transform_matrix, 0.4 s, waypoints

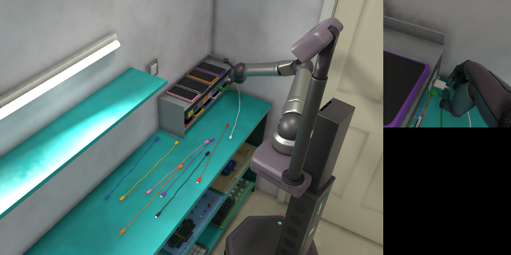R 651 -360 916, 44 7 -90, 16 -99 0, 4, tips 17 33 107, 18 60 108, 6 44 74, -10 40 66, -21 39 59. Base. Camera -466 1209 2165, 52 -57 -64, -73 -68 1
matrix: 0.886 0.159 0.435 0.651 0.142 -0.987 0.072 -0.360 0.441 -0.002 -0.897 0.916; gripper: 0.004; thumb: 0.017 0.033 0.107; index: 0.018 0.060 0.108; middle: 0.006 0.044 0.074; ring: -0.010 0.040 0.066; little: -0.021 0.039 0.059
base: 0.000 0.000 0.000

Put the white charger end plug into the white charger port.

matrix: 0.887 0.155 0.435 0.651 0.140 -0.988 0.068 -0.360 0.440 0.000 -0.898 0.916; gripper: 0.000; thumb: 0.018 0.037 0.105; index: 0.019 0.055 0.107; little: -0.021 0.039 0.060
